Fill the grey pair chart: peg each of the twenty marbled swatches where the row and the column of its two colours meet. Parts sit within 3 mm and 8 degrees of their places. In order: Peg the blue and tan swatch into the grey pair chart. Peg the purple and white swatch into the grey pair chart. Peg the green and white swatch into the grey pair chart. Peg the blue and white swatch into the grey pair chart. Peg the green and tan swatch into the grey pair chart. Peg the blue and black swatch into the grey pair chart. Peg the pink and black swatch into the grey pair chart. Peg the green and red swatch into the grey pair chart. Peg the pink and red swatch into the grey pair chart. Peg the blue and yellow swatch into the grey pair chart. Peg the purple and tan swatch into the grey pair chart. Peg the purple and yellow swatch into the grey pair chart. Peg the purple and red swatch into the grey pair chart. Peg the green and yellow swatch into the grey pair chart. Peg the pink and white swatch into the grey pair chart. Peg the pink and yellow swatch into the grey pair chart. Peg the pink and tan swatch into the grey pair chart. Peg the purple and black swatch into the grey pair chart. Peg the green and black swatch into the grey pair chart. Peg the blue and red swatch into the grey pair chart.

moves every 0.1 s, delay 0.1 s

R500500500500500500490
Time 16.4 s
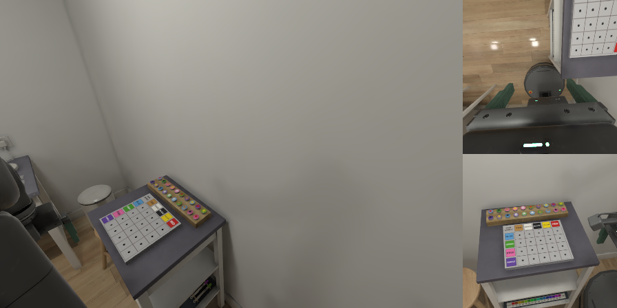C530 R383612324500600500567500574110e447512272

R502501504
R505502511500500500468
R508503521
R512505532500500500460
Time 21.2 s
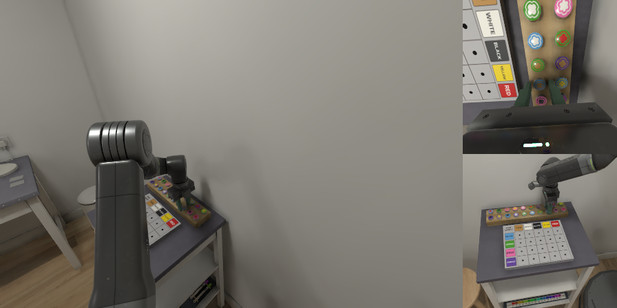C530 R444661413500600500566500575035e441543342

hold
hold
R500499499500500500465
hold
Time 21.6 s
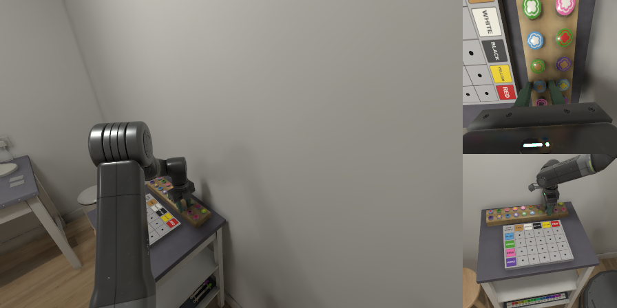C530 R444662413500600500566500575035e440544342

hold
hold
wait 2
R500490498
R498481499
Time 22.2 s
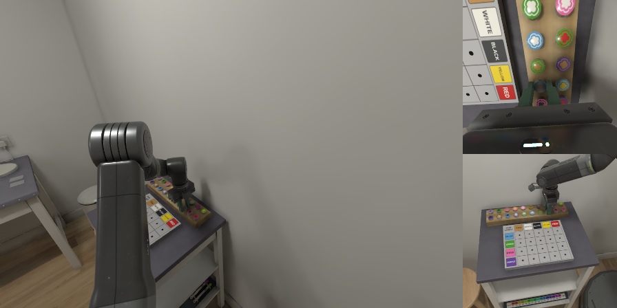C530 R444662413500600499566500575025e440544342

R489477500
R477479501
R463487502
R454495503
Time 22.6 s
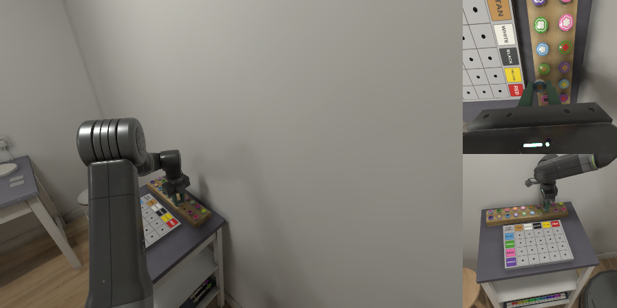C530 R437653414500600500566500575025e439541339

R450499503
R449499503
R450498503
R450499503
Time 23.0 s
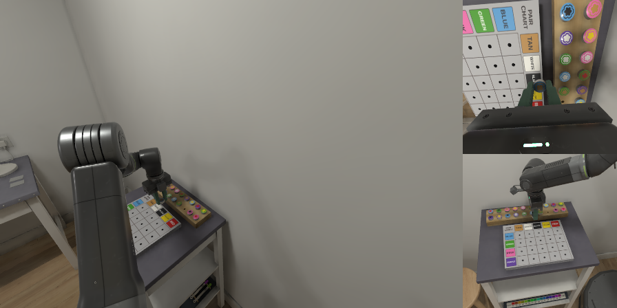C530 R415653416500600499566500575025e429543339

R452501503
R455503502
R467506502
R480509501
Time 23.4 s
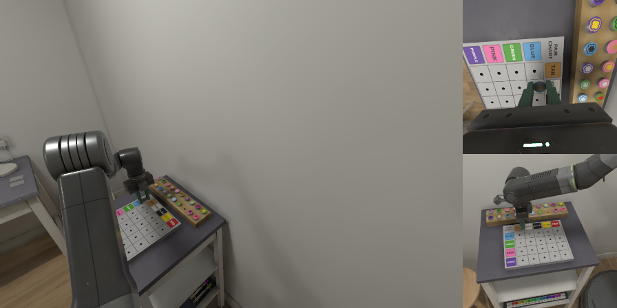C530 R396654417500600499566500575025e418549340

R492506500
hold
hold
hold
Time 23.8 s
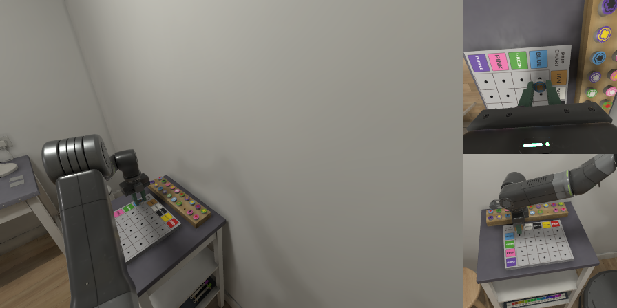C530 R392656418500600499566500575025e415551341

hold
R500507499
R500514499
R500515499
R500510499
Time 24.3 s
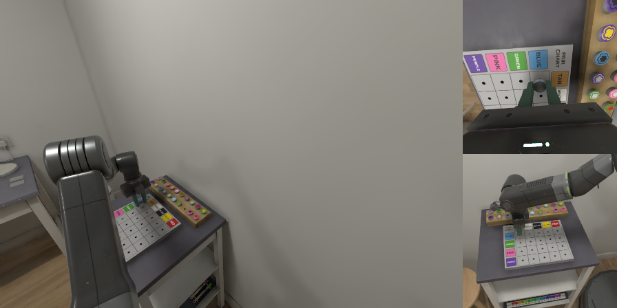C530 R392659418500600499566500575025e415553342

R501509498
R500509499
R500505499
hold
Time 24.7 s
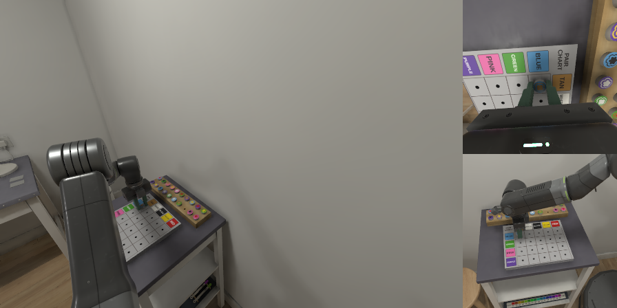C530 R392664418500600499566500575025e414555343

hold
R500499499501500500510
hold
R500499499500500500500
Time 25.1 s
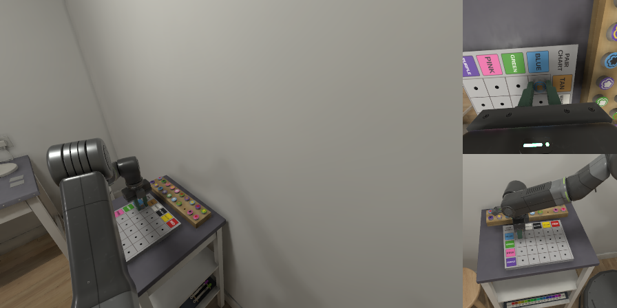C530 R392664418500600500566500575025e414555343

hold
R500495499
R500487499
R504479503
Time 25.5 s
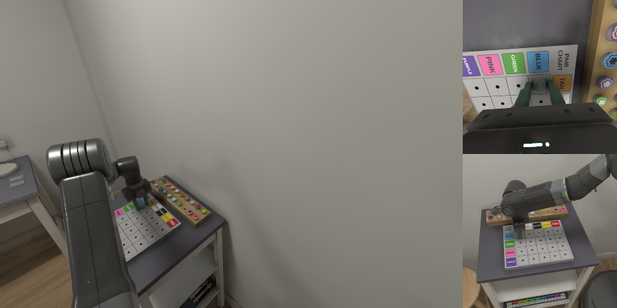C530 R392663418500600500566500575035e414555343

R510476510
R519480520
R527488530
R532496536
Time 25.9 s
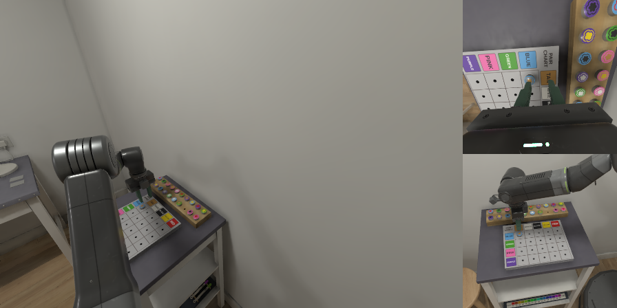C530 R400654426500600500566500575035e419555345

R532500536
R528501530
R520502521
R511502512
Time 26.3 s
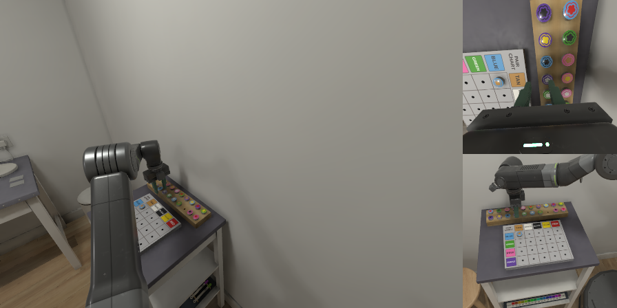C530 R411655439500600500566500575035e424563354

R504501504
hold
hold
R500499499
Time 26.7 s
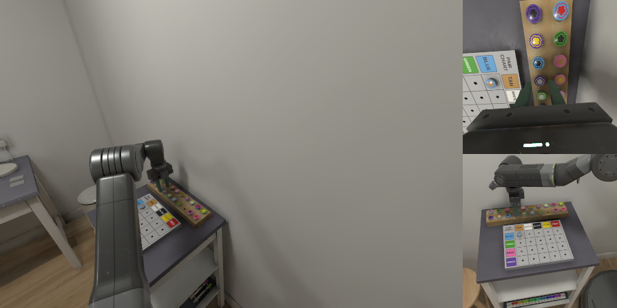C530 R412655441500600500566500575035e425564355

R500500499
R500507499
R500514499
R500515499
R500510499
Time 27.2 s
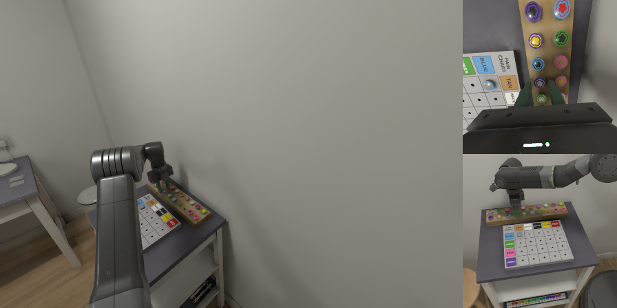C530 R412660441500600500566500575035e424566356

R500505498
hold
hold
R500499499500500500465
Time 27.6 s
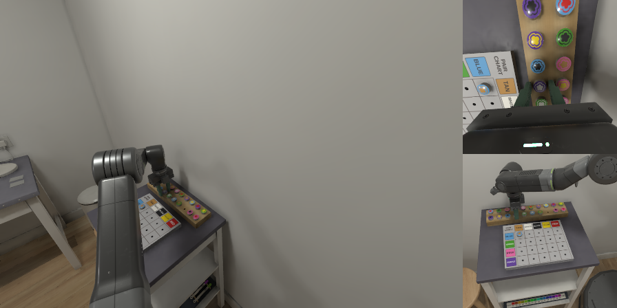C530 R412662441500600500566500575035e424567356

hold
hold
hold
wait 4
R500489499
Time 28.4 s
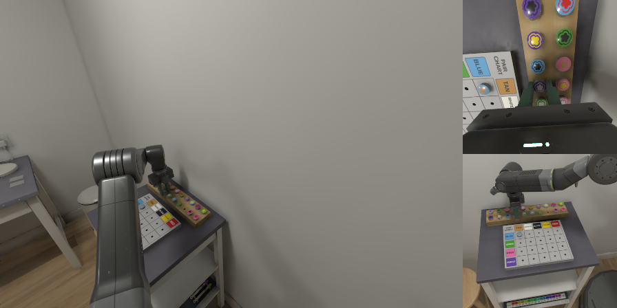C530 R412662441500600500566500575025e424567356

R499480497
R494476488
R487480477
R479487466
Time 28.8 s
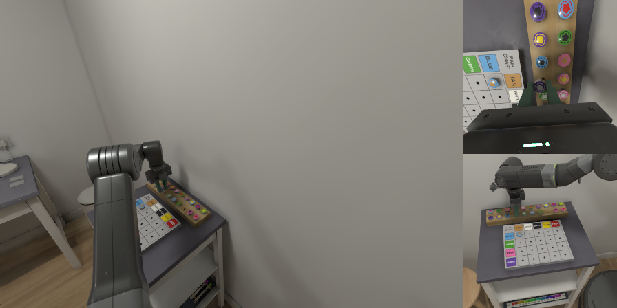C530 R410655438500600500566500575025e424563353

R474494458
R472498454
R472498453
R472498453
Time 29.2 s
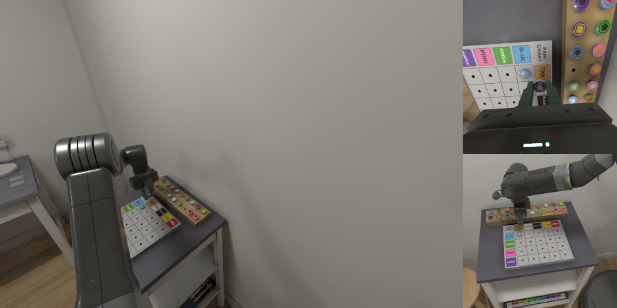C530 R400653420500600500566500575025e420551343

R472499454
R472499454
R472499454
R473500455
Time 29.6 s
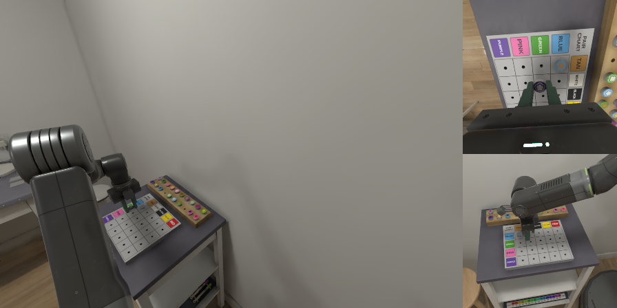C530 R387652401500600500566500575025e415542331

R476502459
R482506469
R489509481
R495507491
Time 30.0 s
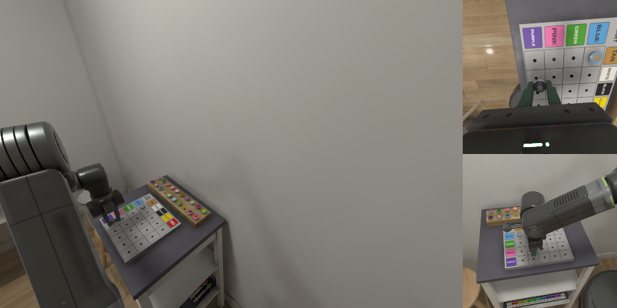C530 R378655385500600500566500575025e410538321

hold
hold
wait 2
R501507499
R501515499
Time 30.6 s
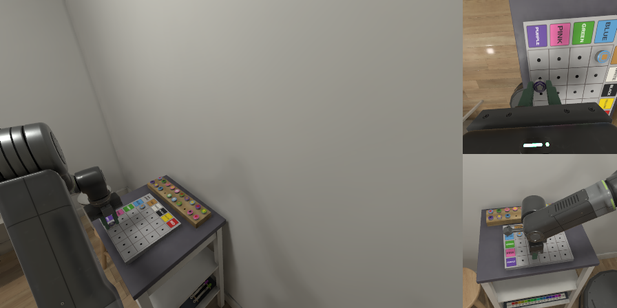C530 R377656385500600500566500575025e410538321

R500515499
R500511499
R501509499
R501509499
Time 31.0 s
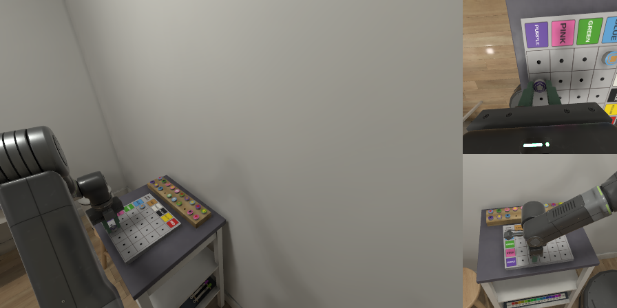C530 R377662385500600500566500575025e407541324

R500506499
hold
hold
R500500499500500500510
hold
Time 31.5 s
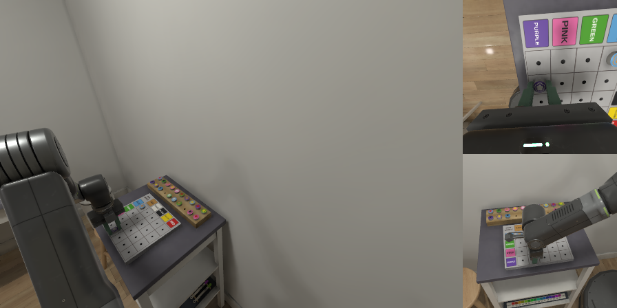C530 R377664385500600500566500575025e407542324

hold
hold
hold
hold
R501495500
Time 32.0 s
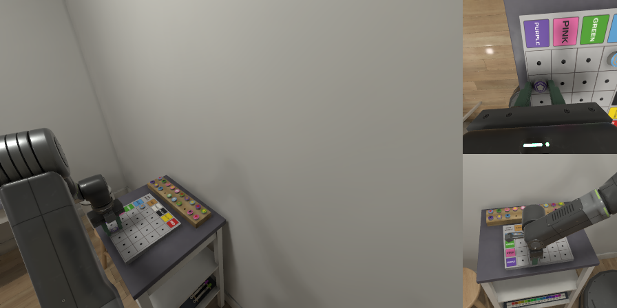C530 R377664385500600500566500575035e407542324

R501487500
R504479504
R510475511
R520479521
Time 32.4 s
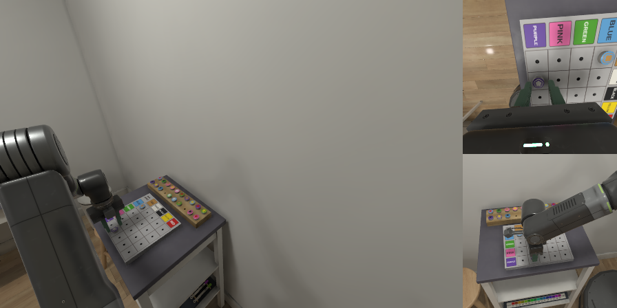C530 R379657387500600500566500575035e410539323

R528488531
R533497537
R535500539
R535499539
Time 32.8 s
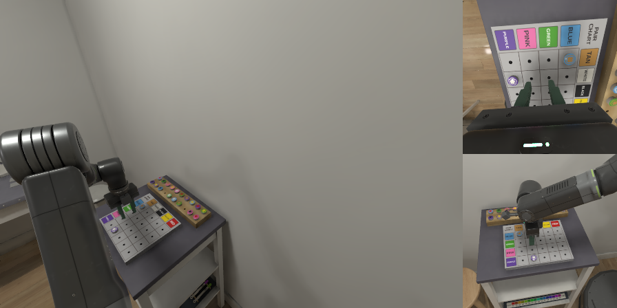C530 R390654400500600500566500575035e415540328

R535499539
R535499539
R535500539
R534500538
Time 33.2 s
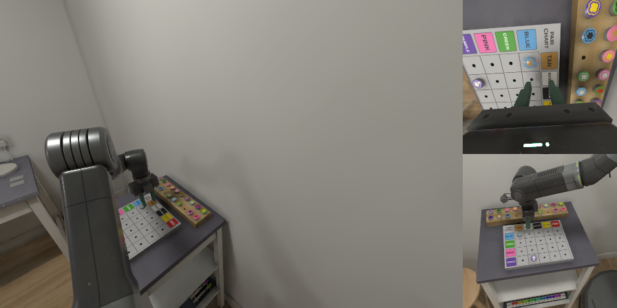C530 R407654419500600499566500575035e423548341

R532499536
R527500531
R520503522
R512503512
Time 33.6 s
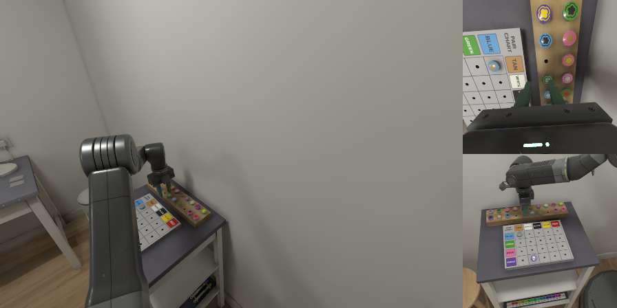C530 R418655432500600499566500575035e428554348

hold
hold
hold
R500499499
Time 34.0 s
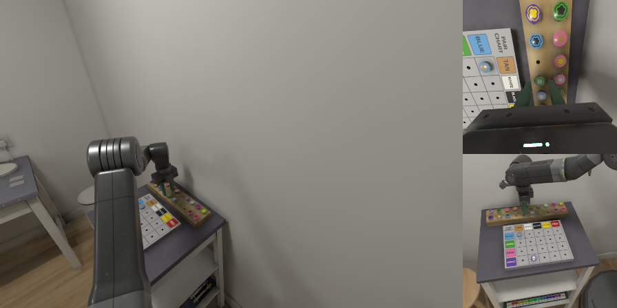C530 R420655434500600500566500575035e429557351

R500501499
R500507499
R500514499
R500514499
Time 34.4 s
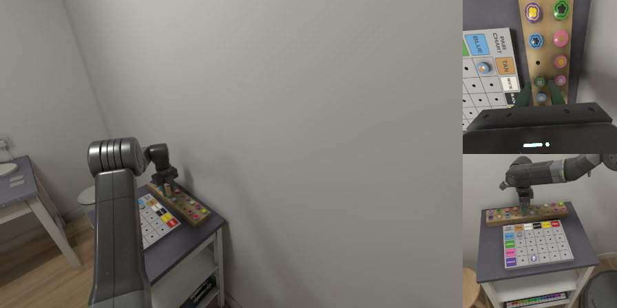C530 R420658434500600500566500575035e429557351

R500510499
R500505498
hold
R500499499
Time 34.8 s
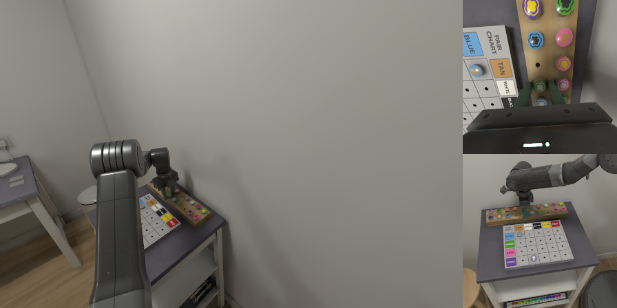C530 R420662434500600500566500575035e428559352

R500499499500500500465
hold
hold
hold
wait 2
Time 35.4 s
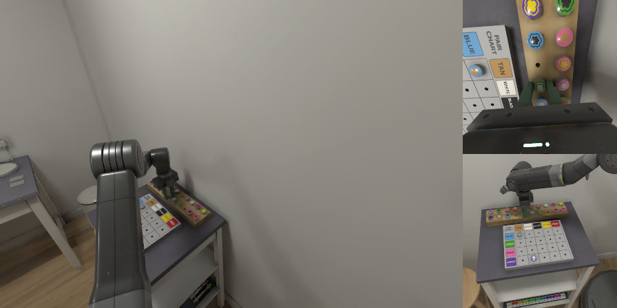C530 R420662434500600500566500575025e428559353

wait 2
R500489499
R499480498
R492477489
R484480480
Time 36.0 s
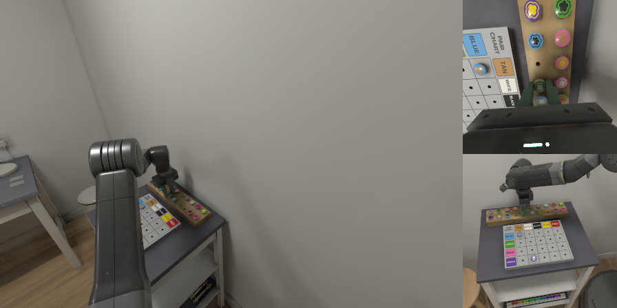C530 R420657433500600500566500575025e428556350

R476487469
R470494462
R467498459
R467499459
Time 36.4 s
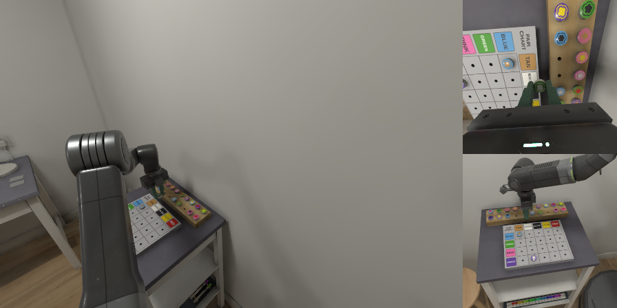C530 R410653422500600500566500575025e425549342

R468500460
R470502463
R478506473
R487509483
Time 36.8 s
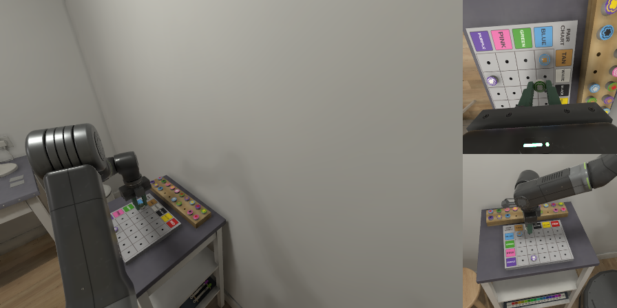C530 R397653406500600500566500575025e419542333

R494506492
hold
hold
R501499499
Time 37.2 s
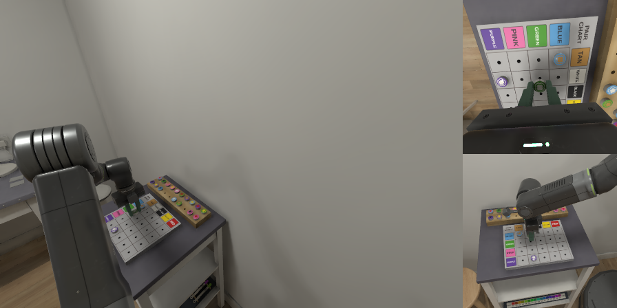C530 R393656402500600500566500575025e416542331

R501501499
R500507499
R500514499
R500514499
R501511499
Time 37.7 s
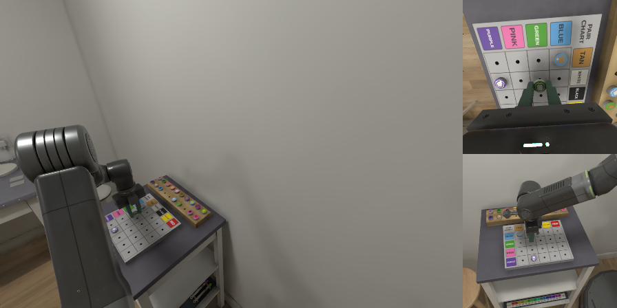C530 R393659401500600500566500575025e416543332

R501509499
R500508499
R500505499
hold
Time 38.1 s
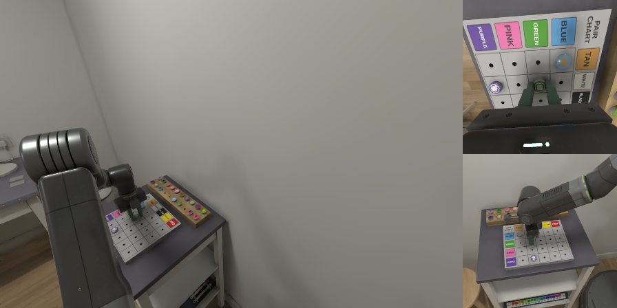C530 R393664402500600500566500575025e415545334

hold
R500499499500500500510
hold
hold
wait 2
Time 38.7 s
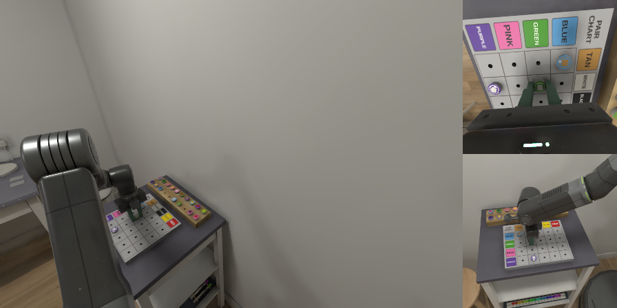C530 R393664402500600500566500575032e415546334

hold
R500498499
R500491499
R502483500
R509477505
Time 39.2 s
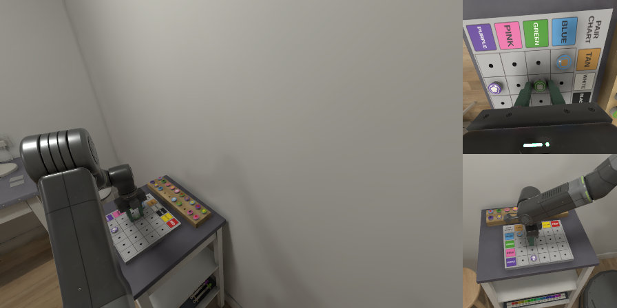C530 R393663401500600499566500575035e415545334

R518476512
R530484521
R539493528
R543498531
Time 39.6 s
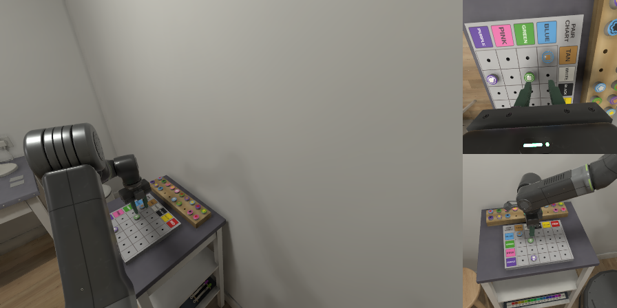C530 R400654407500600500566500575035e420542334

R543499530
R542499529
R539500527501500500500
R530502521
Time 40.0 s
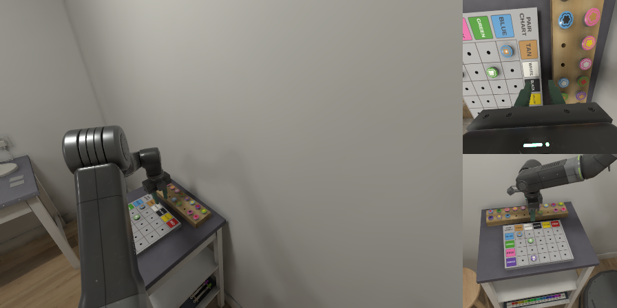C530 R419654420500600499566501575035e429547342

R520503514
R509502506
hold
R500499498
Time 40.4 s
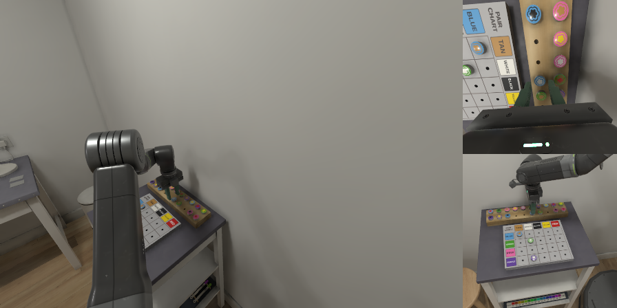C530 R428655427500600500566500575035e433550347

hold
R500500499
R500507499
R500514499
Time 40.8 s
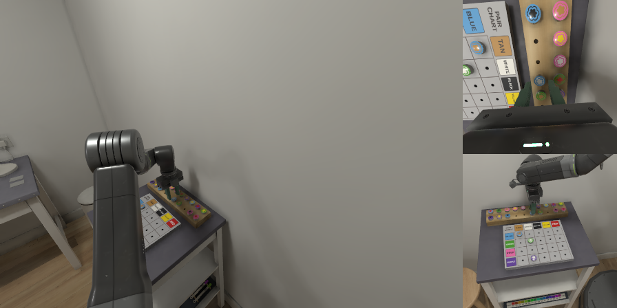C530 R428655427500600500566500575035e433550347

R500515498
R500511498
hold
R500501499
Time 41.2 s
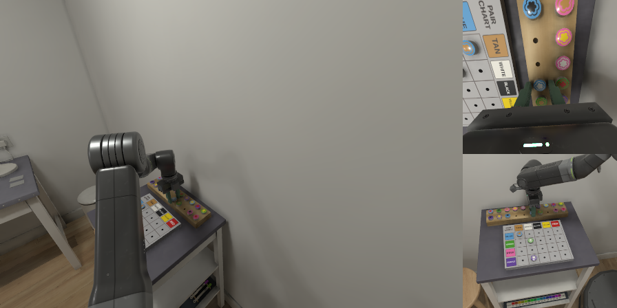C530 R428661427500600500566500575035e433553349

R500499499500500500465
hold
hold
hold
hold
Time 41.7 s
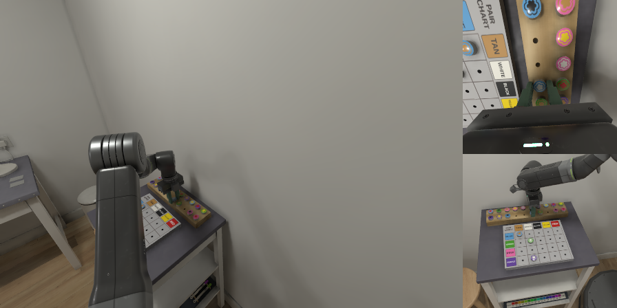C530 R428662427500600500566500575025e433553349

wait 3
R500490499
R498481498
R490476492
R479479485
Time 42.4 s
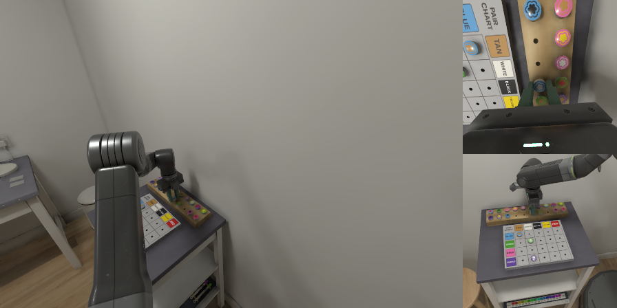C530 R428658427500600500566500575025e433551347

R466487478
R459495473
R457499471
R460502473
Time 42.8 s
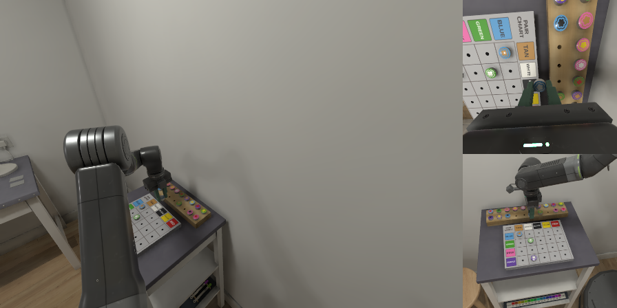C530 R415652419500600500566500575025e427545340

R470506480
R482509487
R492506494
R497502497
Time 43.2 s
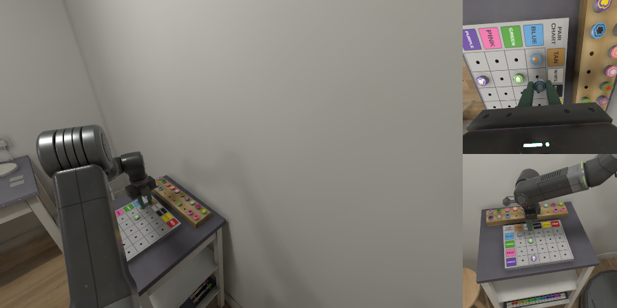C530 R401656410500600500566500575025e420544336

hold
hold
R501507499
R501514499
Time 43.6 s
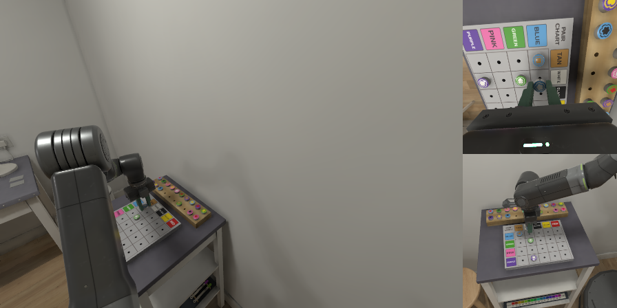C530 R401656410500600500566500575025e420544336

R500514499
R500510499
R500509499
R500508499
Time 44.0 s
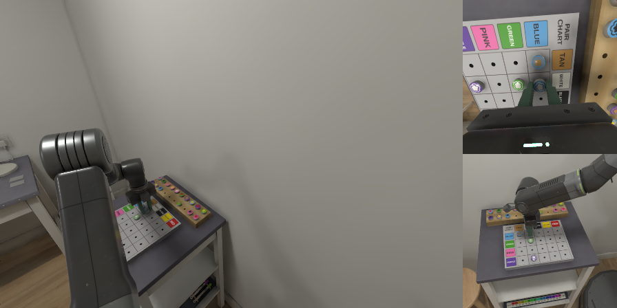C530 R401662410500600500566500575025e419547338

R500505499
hold
hold
R500499499500500500510
hold
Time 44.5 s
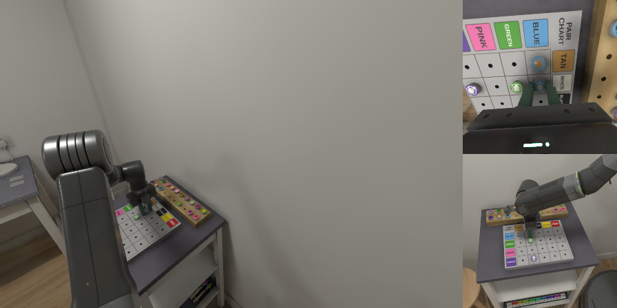C530 R401664410500600500566500575025e419548339

hold
hold
R501498499
R501491499
